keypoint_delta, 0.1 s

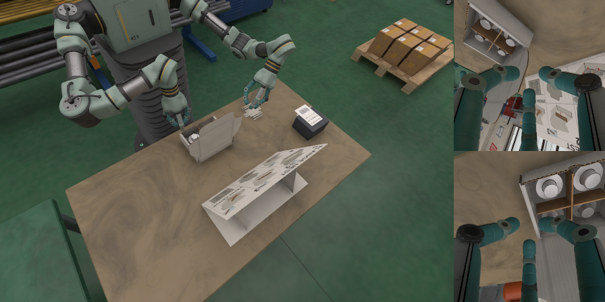R -162 695 548, 10 98 -16, 98 -12 -14, 28, tips 0 -22 146, 19 11 146, -19 11 146. L 129 660 633, -40 81 -43, 84 51 19, 28, tips 0 22 146, 19 -11 146, -19 -11 147. Base. Camera 846, 3 85 52, 100 -4 0

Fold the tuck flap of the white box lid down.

R499500499496500502504499501t500500500i500500500m500500500 L499499500504503500497499498t500500500i500500500m500500500 B502522472
